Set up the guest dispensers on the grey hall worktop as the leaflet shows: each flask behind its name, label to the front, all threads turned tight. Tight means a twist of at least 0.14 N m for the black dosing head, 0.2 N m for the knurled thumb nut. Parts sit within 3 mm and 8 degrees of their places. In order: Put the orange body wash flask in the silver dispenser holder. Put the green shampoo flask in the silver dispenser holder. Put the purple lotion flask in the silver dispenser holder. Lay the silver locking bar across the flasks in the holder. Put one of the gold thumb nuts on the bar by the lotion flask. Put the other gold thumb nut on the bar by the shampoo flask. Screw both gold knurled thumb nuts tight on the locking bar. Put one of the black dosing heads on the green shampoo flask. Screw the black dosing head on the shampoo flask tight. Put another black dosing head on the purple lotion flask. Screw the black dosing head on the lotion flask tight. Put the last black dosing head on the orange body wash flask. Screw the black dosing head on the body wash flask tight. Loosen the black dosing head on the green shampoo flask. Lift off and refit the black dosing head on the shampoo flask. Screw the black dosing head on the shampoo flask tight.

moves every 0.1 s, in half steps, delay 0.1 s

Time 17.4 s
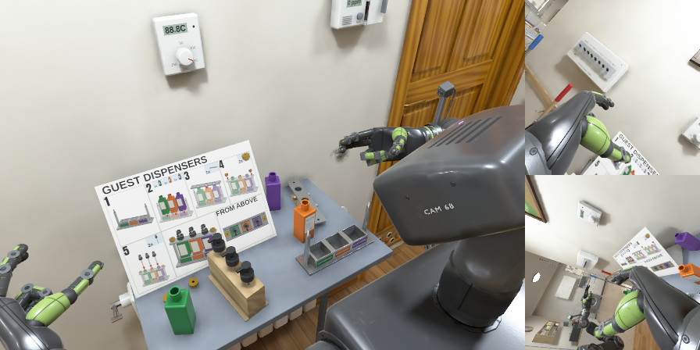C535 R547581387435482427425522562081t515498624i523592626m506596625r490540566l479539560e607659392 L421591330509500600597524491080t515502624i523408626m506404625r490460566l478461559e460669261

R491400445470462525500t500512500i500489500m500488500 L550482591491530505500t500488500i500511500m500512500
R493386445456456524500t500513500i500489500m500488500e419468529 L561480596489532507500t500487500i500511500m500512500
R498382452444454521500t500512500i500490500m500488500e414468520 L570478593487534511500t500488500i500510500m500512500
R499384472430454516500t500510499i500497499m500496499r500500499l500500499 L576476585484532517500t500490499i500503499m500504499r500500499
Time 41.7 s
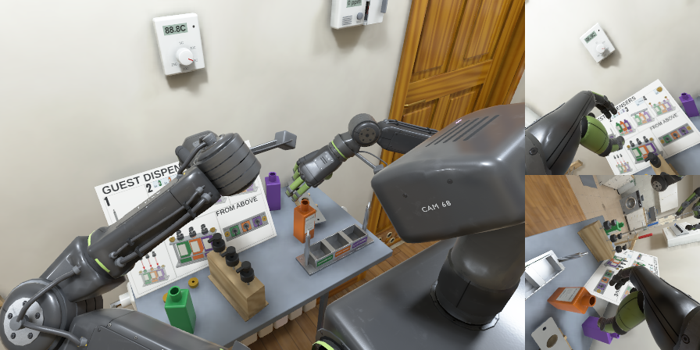C535 R522637423472587540419500441064t515507624i524586625m506587625r490540566l478539560e625610409 L469589379486590542545543422043t515482624i524424625m506424625r490460566l479461559e428594309

R506532501
R508546501
R508554501
R504552498
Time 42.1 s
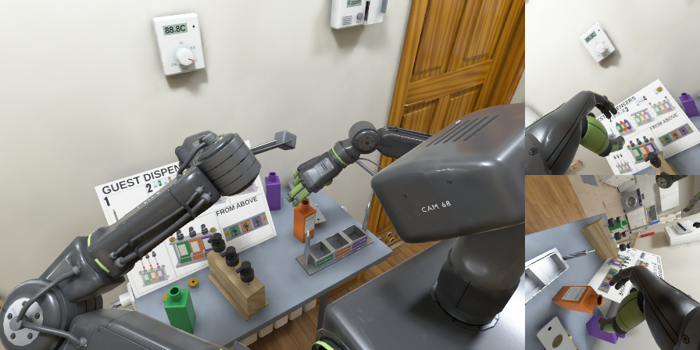C535 R523645423472587541419501442064t515507624i524586625m506587625r490540566l478539560e627614408 L469589379486590542545543422043t515482624i524424625m506424625r490460566l479461559e428594309

R502546498t500502500
R500540498t500509500i500497500m500497499r500500499l501500499
R500532498500502500500t500503500i500498500m500497500r500500501l501500500
R500518498t500509500i500495500m500495500r500500499l500500499e500500500
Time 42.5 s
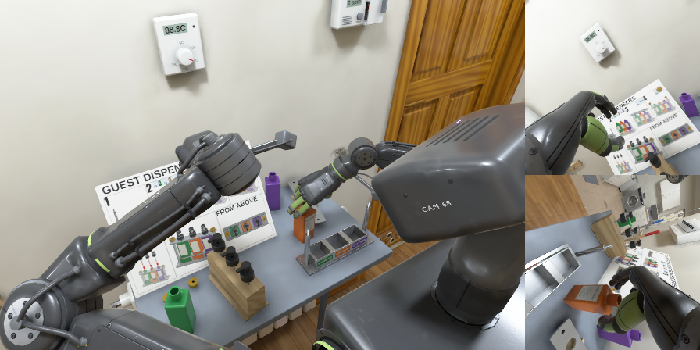C535 R523655423472587541419501442058t515512624i524585625m506585625r490540566l479539559e628618407 L469589379486590542545543422043t515482624i524424625m506424625r490460566l479461559e428594309

Rt500497500i500499500m500499500r500500501l500500501
Ri500501500m500501500
Rt500505500i500494500m500494500
Rt500512500i500488500m500488500
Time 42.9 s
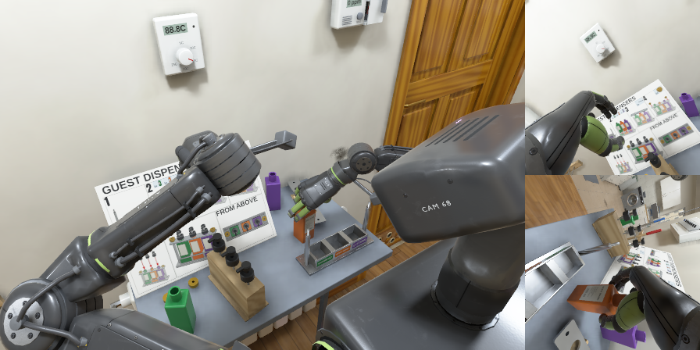C535 R523656423472587541418501443057t515511624i524583625m506583625r490540567l479539560e628617407 L470589379486590542545543422043t515482624i524424625m506424625r490460566l479461559e428594309

Ri500488500m500488500r500500499l500500499
Rt500502500i500500499m500500499
Rt501513497i499497499m500497498r500500497l500500498
Rt502524494i499492498m500492497r500500497l501500497
